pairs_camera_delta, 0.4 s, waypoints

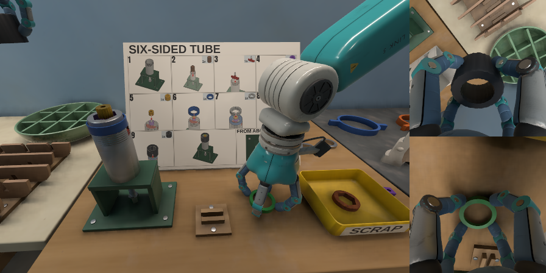R 114 120 330, 0 85 53, -54 44 -72, 46, tips 0 -29 123, 29 0 123, 0 30 123, -30 0 123. L -355 -186 291, 0 85 53, -97 14 -22, 51, tips 0 32 123, 32 0 122, 0 -32 122, -32 0 122. Base. Head -16 32. Camera 290, 0 -85 -53

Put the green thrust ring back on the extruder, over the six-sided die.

R: position x=+1 y=-3 z=-4 rotation rx=-0.3 ry=+0.0 rz=+0.0 grip=-18 thumb thumb_x=+0 thumb_y=+12 thumb_z=-4 index index_x=-16 index_y=+0 index_z=-6 middle middle_x=+0 middle_y=-14 middle_z=-6 ring ring_x=+16 ring_y=+0 ring_z=-6 | L: position x=+0 y=+0 z=+0 grip=-15 thumb thumb_x=+0 thumb_y=-33 thumb_z=-16 index index_x=-47 index_y=-1 index_z=-35 middle middle_x=+3 middle_y=+46 middle_z=-33 ring ring_x=+44 ring_y=+0 ring_z=-30 | base forward=+0 left=+0 turn_left=+0.0
